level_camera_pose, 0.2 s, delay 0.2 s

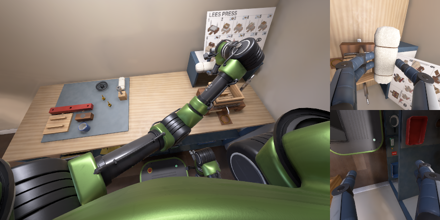R 195 823 61, -4 97 24, -15 -25 96, 126, tips 0 -75 146, 12 74 147, -12 74 147. L 233 389 487, -6 89 45, -13 -45 88, 44, tips 0 30 145, 12 -31 146, -12 -31 147. Base. Head -9 60. Camera 1526, 0 87 50, 100 0 0
R549706265496597524485475596126t500500500i500500500m500500500 L558597372494589545487455588044t500500500i500500500m500500500 B500500500 E500500

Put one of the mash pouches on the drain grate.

L558597372494589545487455588029t500480495i500518496m500519495 B500402501
